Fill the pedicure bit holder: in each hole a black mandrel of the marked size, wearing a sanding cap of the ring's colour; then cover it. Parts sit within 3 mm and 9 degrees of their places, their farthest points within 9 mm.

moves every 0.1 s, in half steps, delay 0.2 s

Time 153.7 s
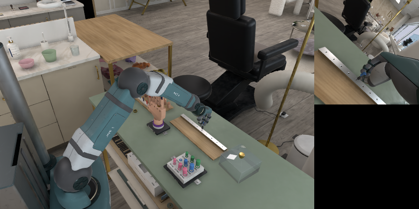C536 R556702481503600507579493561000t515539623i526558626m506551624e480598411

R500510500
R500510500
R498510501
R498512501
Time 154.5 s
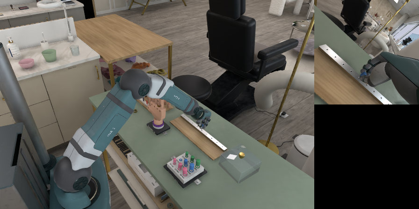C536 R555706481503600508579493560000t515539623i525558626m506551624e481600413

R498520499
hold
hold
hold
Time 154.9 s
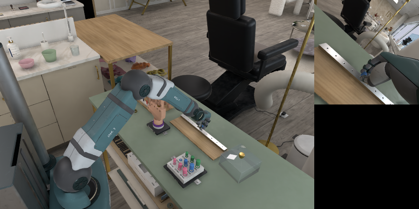C536 R555707481504600508579492560000t515539623i525558626m506550624e482601413

R499484498i496488495m500501501
R497456495
R485432475
R467426449500502500500
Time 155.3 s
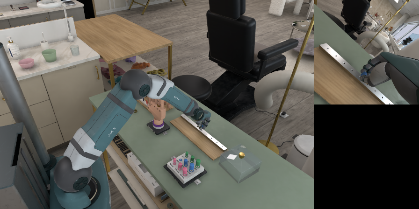C536 R555704481503600508579493560000t516539624i524559626m506551624e480599412

R453442428500504500500
R446466415499506502500
R444484408499508502500
R442490406500508500500
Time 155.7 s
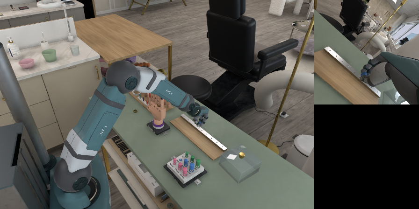C536 R546692467504600508581493558000t516539624i524559626m506550624e470586401

R441496403500508500500
R440500405498508501500
R440504405498510501500
R442508406499510502500
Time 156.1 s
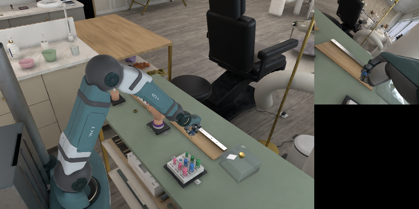C536 R534691448504600508584492553000t516539624i524559626m506550624e460577391

R450516416499510502500
R460524432498508501500
R477524458498506501500
R490518478
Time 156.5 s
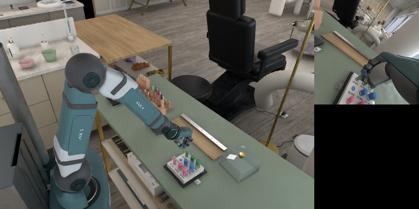C536 R523694431504600507588493548000t516539624i524559626m506550624e453573383

R498512491
R499508496t501511496m500502501
R501504498500500500500
hold
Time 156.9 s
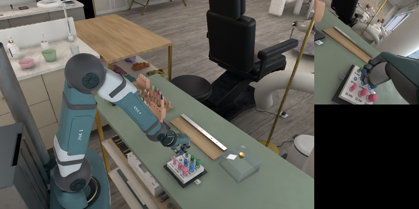C536 R522697428504600506588493546000t516539624i524559626m506551624e453573383

R500500500
hold
hold
R505510506
R507518511502500501500
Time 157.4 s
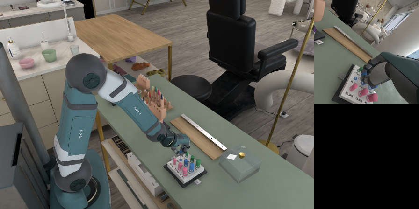C536 R522697428504600507588493546001t515539623i524559626m506551625e454573383

R506520508
R503516503
R500514500
R500514500
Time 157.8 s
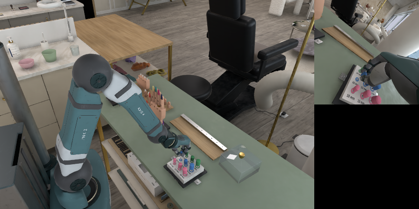C536 R523701430504600507588493546001t515539623i524559626m506551625e458575386

R500514500
R501514498
R501514498
R501514498
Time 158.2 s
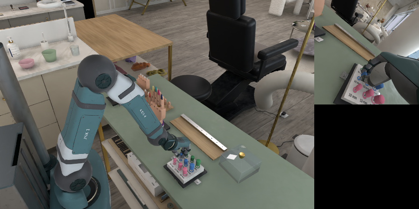C536 R523704430504600507588493546001t515539623i524559626m506551625e460576387

R500510500
R500506500
hold
hold
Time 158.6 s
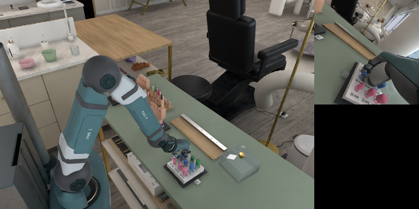C536 R523706430504600507588493546000t515539623i524559626m506551625e462577389

Rt501505498i499493498m500501500
R500500500t501500500i500500501m500499500
Rt500498500i500502500m500502500
R501496498t500496500i500504499m500505500
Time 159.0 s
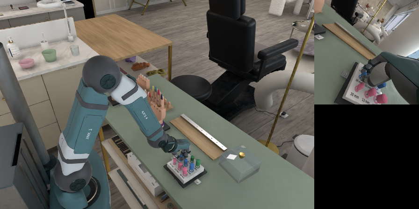C536 R523706430504600507588493546001t515539623i525560627m506551624e462577388

R502472499500500500500t499494500i499504499m500511501
R511444499t500494500i499504499m500513501
R532422497498502499500t500497501i499500500m501507501
R558418494496504501500
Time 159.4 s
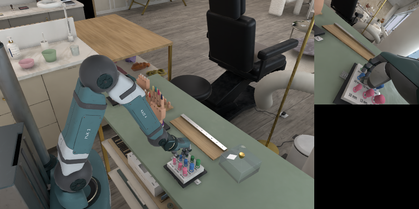C536 R524700430504600507588493546014t515533624i524564626m506561625e457575386

R583432493495508503500i500498500
R600452492495510503500m500499500
R609472491496510501500t500499500
R614484490496508501500
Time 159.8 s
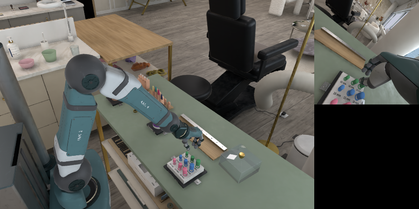C536 R539686429503600504591495542016t515532625i524563626m507563625e456574383

R614494488496508501500
R614498488496508501500
R616500488496506501500
R614500490496506499500
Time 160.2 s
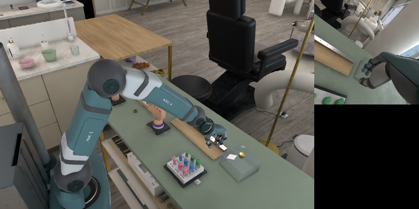C536 R563684427502600501593498537017t515531624i524563626m506562625e470580386

R603504489498504499500
R586508490498504499500
R559510492498502499500
R530512496
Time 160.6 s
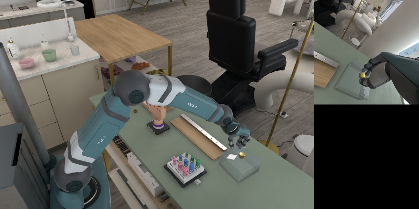C536 R584685425500600498594500534017t515531624i524563626m506562625e484590388

R511508497
R505506497
hold
hold
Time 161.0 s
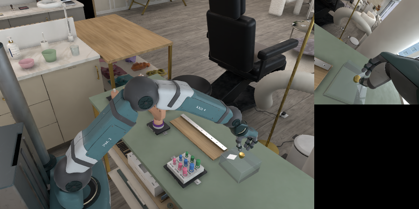C536 R588686424501600498594500534017t515531624i524563626m506562625e487593388

hold
R499524502t500495500i500505500m500506500
R499546502t500493500i500507500m500508500
R499554502
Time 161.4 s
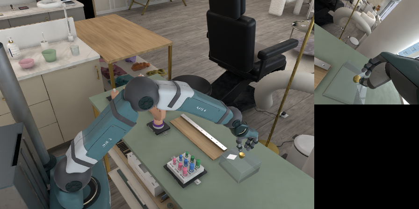C536 R588688424501600498594500533019t515530625i524564626m506564625e488594388

R500542500m500503500
R500524500
hold
hold
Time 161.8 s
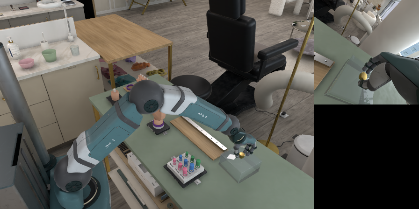C536 R588697425501600498594500534030t515524624i524570626m506570625e491597390

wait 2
Rt500506500i500494500m500495500
hold
Rt500506500i500494500m500495500
Rt501500500i500494500m500495500
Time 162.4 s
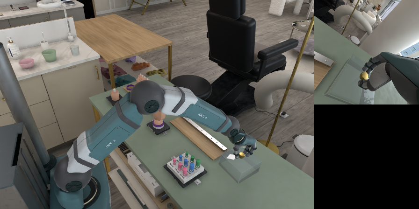C536 R588697425501600498594500534025t515527625i524567626m506568625e491597390

Rt500499500i500494500m500495500
Ri500499500m500495500
Rm500494500
Rt501506499i499496499m500499499
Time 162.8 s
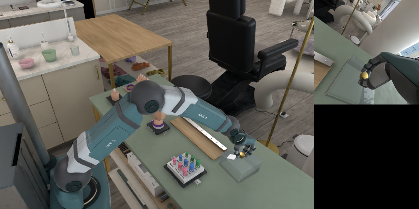C536 R588697425501600498594500534019t515527625i524561626m506562626e491597390

R498498499t501507499
R498482499i500495499m500499499
R500466500
R500454500
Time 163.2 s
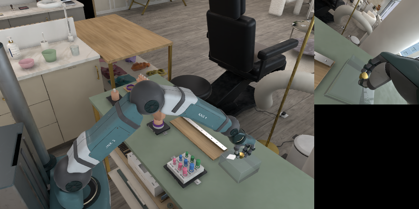C536 R588697424501600498594500534018t515528625i524560626m507561625e490596389

R500452500i499496499
R500462500t500507498
R500478500m500497499
R502490501
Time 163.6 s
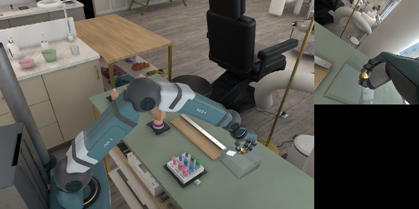C536 R588688425501600498594500534017t515528625i525560626m507561626e487593388

R500494500i499495498
Rt501507499
hold
hold
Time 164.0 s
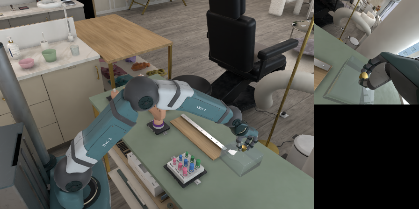C536 R588686425501600498594500534017t515528625i524560626m507561626e487593388

hold
R473486498
R443470496502500501500
R414458493
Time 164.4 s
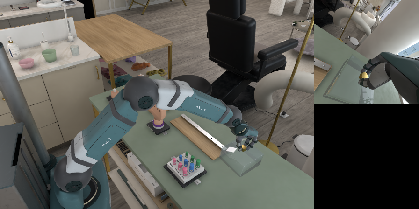C536 R588686425501600498594500534017t515528625i525560626m507561626e486591388

R400456493502498501500
R391464495504498501500
R387472496504498501500
R385484495504498501500
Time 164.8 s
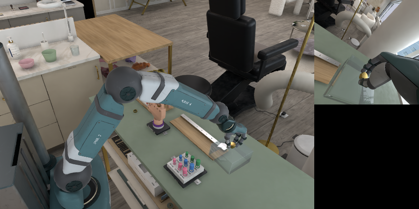C536 R570678423501600500594499534017t515528625i525559626m507561626e469580384

R383492494504496501500
R382496496504494501500
R387502496
R411526497501496502500
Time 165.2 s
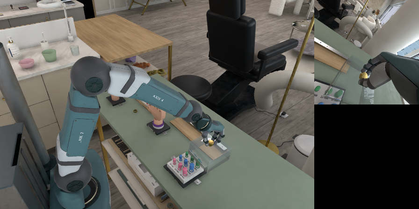C536 R546675422502600503593497536017t515528625i525559626m507561626e450572378

R440550499501496502500t502507498i499496499
R472548502
R489532501
R498516501
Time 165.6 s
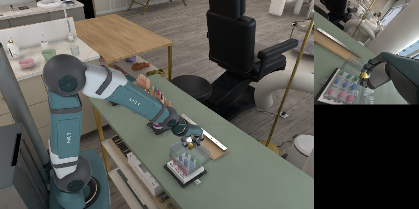C536 R530682421501600504592497539017t515528625i525560626m507561626e445571377

R499508502
R502502501
R500500500
hold
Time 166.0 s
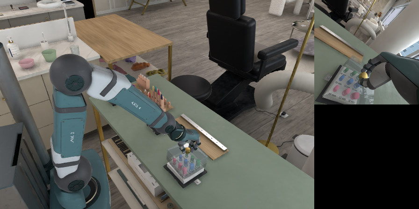C536 R529685421501600504592498539017t516529625i525560626m507561626e447571378

hold
R499506502498498499500
R498512501499496498500
R498516501499496498500
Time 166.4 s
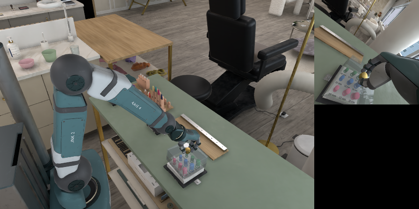C536 R529685421501600504592498539017t516529625i525560626m507561626e447571378

R499516502
R499514502
R499516502
R499518502
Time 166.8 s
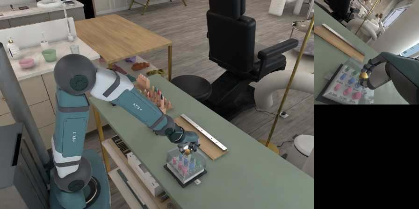C536 R529688422502600503591497541017t516529625i525560626m507561626e450572379

R499520502
R499518502
R497516503500498500500
R497514503
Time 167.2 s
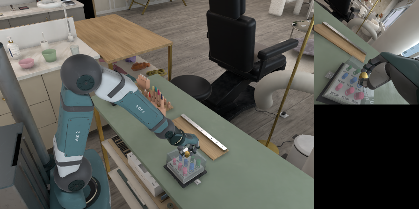C536 R529692422502600503591497541017t516529625i525560626m507561626e453573381

R499512504
R499508502
hold
hold
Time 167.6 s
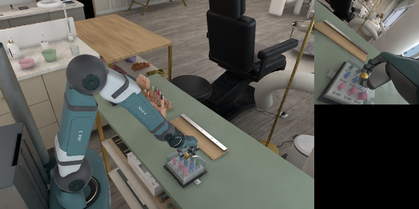C536 R529695423502600503591497542017t516528625i525560626m507560625e455574382

Rt500504499i499498499m500499499
Rt500500501i500500501m500499500
R498502499t500498500i500502500m500502500
Rt500496500i500504500m500504500
R498500499t500490499i500510500m500513500
R500494500t500488499i500516499m500516500
R501474498t500493500i499512499m500511500
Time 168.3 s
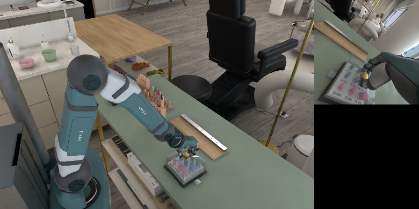C536 R528695423502600503591497542027t515523625i524565626m507566625e455574382

R497452497t500498500m500504500
R488436492498498501500t500501500i500501500
R478432489495496503500
R474444488
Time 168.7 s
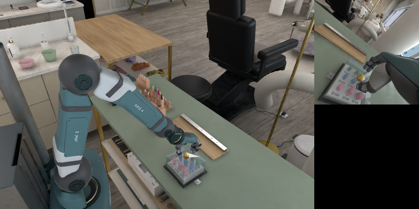C536 R527687422502600503591497542045t515517624i524577625m507577625e447571378

R478462489497498503500
R488482492
hold
hold
